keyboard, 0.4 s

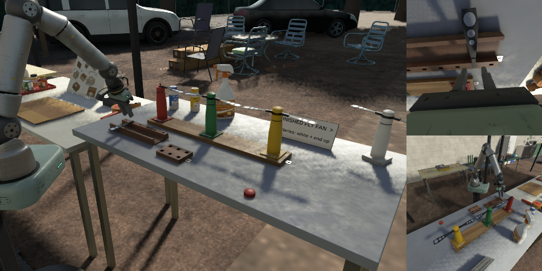R -344 488 1328, 20 94 26, -80 0 61, 31. Base. Camera 566, 0 41 91, 100 0 0

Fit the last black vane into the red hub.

> d1 f32 k1 e1 l1
